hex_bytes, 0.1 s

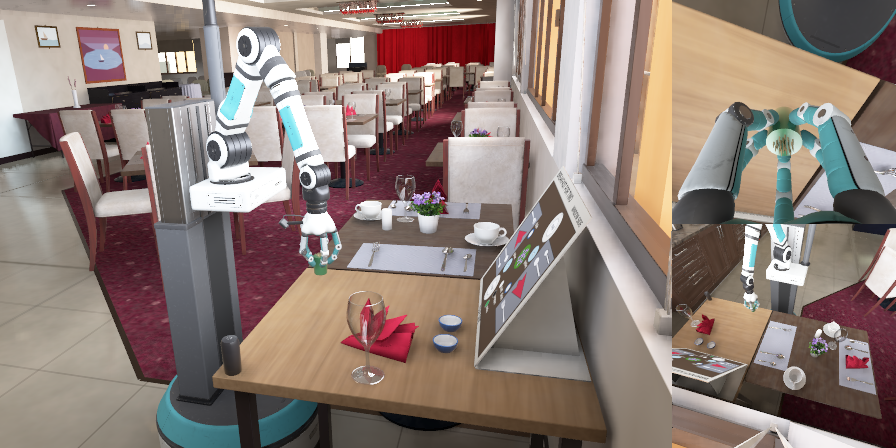R -73 571 1472, 0 100 -1, 79 0 61, 35, tips 0 -24 146, 23 -7 146, 15 21 146, -16 22 146, -24 -8 146. Base. Camera 659, -1 30 95, 100 4 0

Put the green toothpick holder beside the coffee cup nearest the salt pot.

8C78F2800800800800DF1800800800800800800800800800800800800800800800800800800
